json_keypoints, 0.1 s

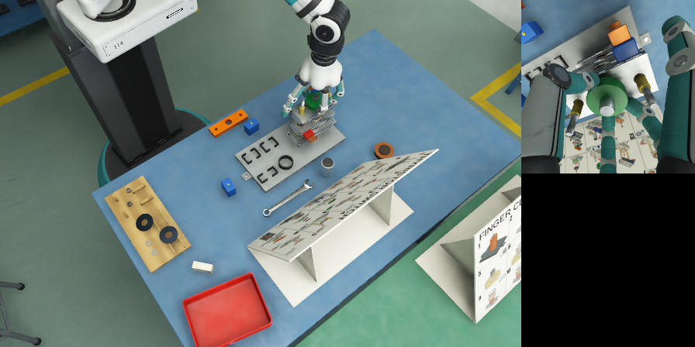R 612 251 174, 0 -1 -100, 100 7 0, 44, tips 0 -30 146, 89 -29 145, 17 23 146, -18 25 146, -89 -29 145. Base. Camera 1035 -326 1025, -36 33 -87, 67 74 0
{"arm": {"points": [612.2, 252.6, 293.9, 580.4, 248.7, 174.0, 644.0, 253.5, 173.9], "thumb": [0.0, -30.0, 145.8], "index": [89.1, -29.2, 145.2], "middle": [17.4, 23.4, 146.4], "ring": [-17.7, 24.9, 146.4], "little": [-89.1, -29.3, 145.4]}, "base": [0.0, 0.0, 0.000]}

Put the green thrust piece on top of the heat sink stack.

{"arm": {"points": [611.7, 252.8, 290.8, 587.2, 249.4, 170.8, 636.2, 253.1, 170.8], "thumb": [0.0, -9.9, 135.7], "index": [89.0, -29.2, 145.3], "middle": [5.5, 8.4, 137.4], "ring": [-5.2, 8.6, 137.4], "little": [-89.0, -29.3, 145.5]}, "base": [0.3, 0.2, 0.000]}
